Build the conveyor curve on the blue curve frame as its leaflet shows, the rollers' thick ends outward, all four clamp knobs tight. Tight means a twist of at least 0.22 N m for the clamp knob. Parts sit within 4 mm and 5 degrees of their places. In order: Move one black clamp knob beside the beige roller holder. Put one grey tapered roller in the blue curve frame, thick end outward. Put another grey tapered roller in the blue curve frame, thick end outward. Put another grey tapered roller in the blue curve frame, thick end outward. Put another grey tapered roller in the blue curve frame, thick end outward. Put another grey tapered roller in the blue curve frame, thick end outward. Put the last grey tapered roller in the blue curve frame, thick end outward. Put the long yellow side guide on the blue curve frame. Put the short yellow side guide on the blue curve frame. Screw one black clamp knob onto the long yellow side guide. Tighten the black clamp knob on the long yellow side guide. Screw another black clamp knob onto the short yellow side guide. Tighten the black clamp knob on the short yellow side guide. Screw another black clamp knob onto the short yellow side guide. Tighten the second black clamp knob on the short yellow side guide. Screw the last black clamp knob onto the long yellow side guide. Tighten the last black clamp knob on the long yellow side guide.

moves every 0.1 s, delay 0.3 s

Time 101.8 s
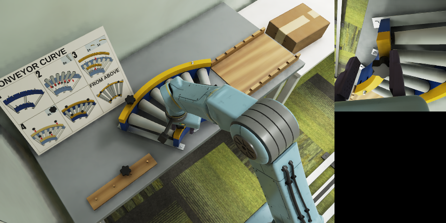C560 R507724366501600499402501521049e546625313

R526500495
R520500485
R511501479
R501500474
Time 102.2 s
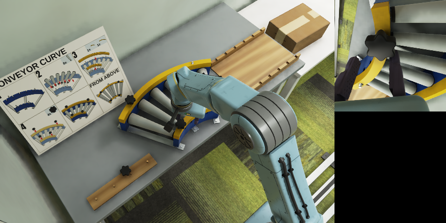C560 R511724374501600499402501521049e548626317

R490500478
R482500485
R477500493
R474500504
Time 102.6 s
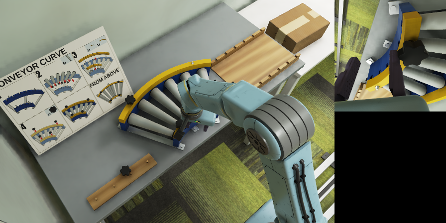C560 R519725367501600499402501522049e552622312

R480500514
R491500522
R502500526
R510500525
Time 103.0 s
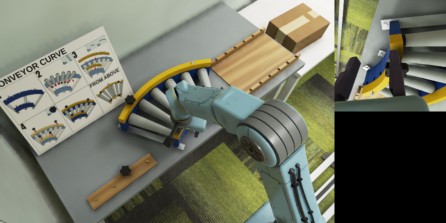C560 R510725362501600499402501521049e548623311

R516500517
R525501507
R526501495
R519500485
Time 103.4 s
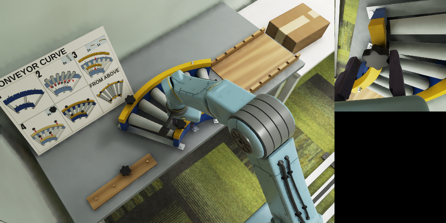C560 R508725371501600499402501521049e546626316

R511500479
R501500474
R490500478
R482500484
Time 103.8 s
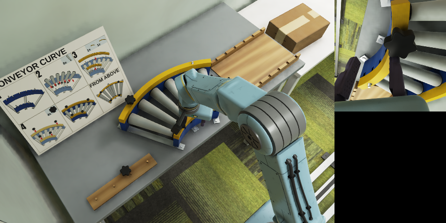C560 R518725371501600499402501522049e551624316

R477500493
R473500504
R480500514
R492500521
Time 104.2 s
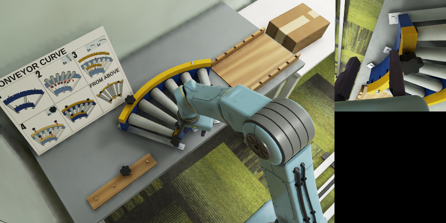C560 R517725363501600499402501522049e551621310

R502500526
R510500525
R516500517
R525501507
